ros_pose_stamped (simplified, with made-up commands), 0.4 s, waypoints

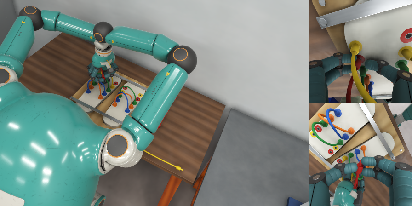R 394 26 928, 2 1 -100, -84 55 -1, 5, tips 0 -14 130, 12 10 130, -12 8 131. L 467 103 810, -18 10 -98, -29 -96 -4, 14, tips 0 16 130, 12 -15 130, -12 -16 131. Base. Camera -280 -398 1752, 62 17 -76, 43 -89 15
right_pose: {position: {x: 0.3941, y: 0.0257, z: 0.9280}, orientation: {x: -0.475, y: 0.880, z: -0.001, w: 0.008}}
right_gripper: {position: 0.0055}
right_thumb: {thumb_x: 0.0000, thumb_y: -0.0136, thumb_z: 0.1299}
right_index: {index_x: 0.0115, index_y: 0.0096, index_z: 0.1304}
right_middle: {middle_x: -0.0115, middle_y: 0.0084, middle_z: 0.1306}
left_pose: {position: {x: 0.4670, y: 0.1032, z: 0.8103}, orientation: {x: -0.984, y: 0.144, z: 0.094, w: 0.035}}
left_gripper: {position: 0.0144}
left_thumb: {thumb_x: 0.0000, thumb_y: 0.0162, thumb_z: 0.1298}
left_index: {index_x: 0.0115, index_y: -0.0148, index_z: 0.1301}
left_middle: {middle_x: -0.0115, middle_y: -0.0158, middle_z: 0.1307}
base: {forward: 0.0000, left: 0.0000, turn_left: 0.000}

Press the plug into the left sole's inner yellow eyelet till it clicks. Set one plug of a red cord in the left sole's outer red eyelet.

right_pose: {position: {x: 0.3944, y: 0.0260, z: 0.9281}, orientation: {x: -0.475, y: 0.880, z: -0.001, w: 0.008}}
right_gripper: {position: 0.0000}
right_thumb: {thumb_x: 0.0000, thumb_y: -0.0077, thumb_z: 0.1270}
right_index: {index_x: 0.0115, index_y: 0.0050, index_z: 0.1275}
right_middle: {middle_x: -0.0115, middle_y: 0.0026, middle_z: 0.1275}
left_pose: {position: {x: 0.4687, y: 0.1038, z: 0.8176}, orientation: {x: -0.987, y: 0.144, z: 0.069, w: 0.028}}
left_gripper: {position: 0.0162}
left_thumb: {thumb_x: 0.0000, thumb_y: 0.0164, thumb_z: 0.1300}
left_index: {index_x: 0.0115, index_y: -0.0167, index_z: 0.1309}
left_middle: {middle_x: -0.0115, middle_y: -0.0155, middle_z: 0.1305}
base: {forward: 0.0007, left: -0.0007, turn_left: 0.000}
